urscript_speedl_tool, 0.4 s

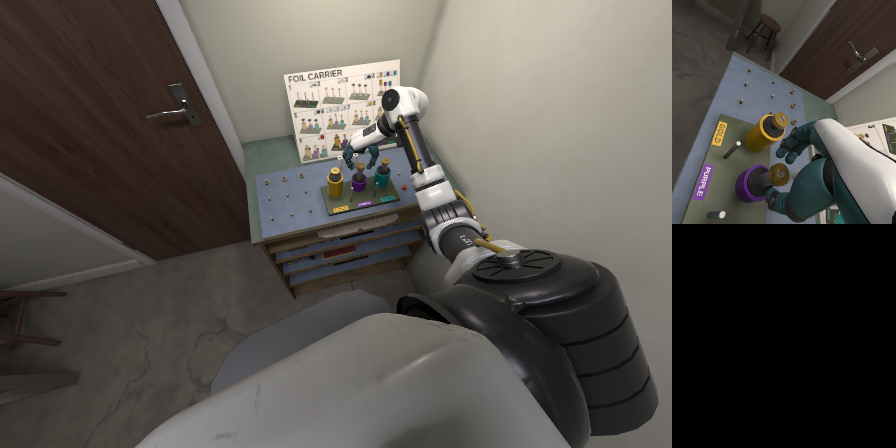R 79 535 542, 0 100 0, -100 0 9, 38, tips 15 20 124, 24 73 125, 6 74 125, -9 40 66, -21 39 59. Base. Camera 672, 0 86 52, 100 0 0

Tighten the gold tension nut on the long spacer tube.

speedl(in_tool([0.000, -0.006, -0.003, 0.00, 0.00, 0.00]), a=5)
rq_move(174)
set_thumb([0.000, 0.010, 0.000])
set_index([-0.001, -0.012, 0.000])
set_middle([0.001, -0.009, 0.000])
set_ring([0.000, 0.000, 0.000])
set_little([0.000, 0.000, 0.000])
set_base([0.000, 0.000, 0.000])
